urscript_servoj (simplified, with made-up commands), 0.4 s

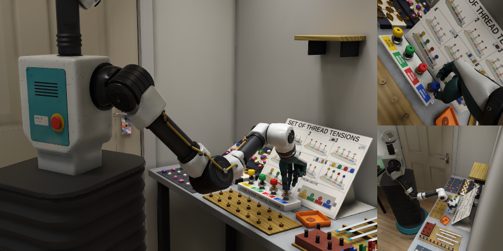R joints 27 27 80 25 -70 0, 565 -434 83, 0 0 -100, 100 -9 0, 33, tips 12 22 124, 23 70 125, 6 70 125, -10 40 66, -21 39 59. Torso joints 422. Base. Camera -954 -917 617, 85 49 -20, 50 -87 -1
servoj([0.4641, 0.4774, 1.3956, 0.4316, -1.2225, 0.0083])
rq_move(167)
set_thumb([0.012, 0.022, 0.124])
set_index([0.023, 0.070, 0.125])
set_middle([0.006, 0.070, 0.125])
set_ring([-0.010, 0.040, 0.066])
set_little([-0.021, 0.039, 0.059])
set_torso([0.422])
set_base([0.000, 0.000, 0.0000])

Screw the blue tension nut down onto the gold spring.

servoj([0.4281, 0.4817, 1.4422, 0.4320, -1.2300, 0.0303])
rq_move(179)
set_thumb([0.024, 0.027, 0.124])
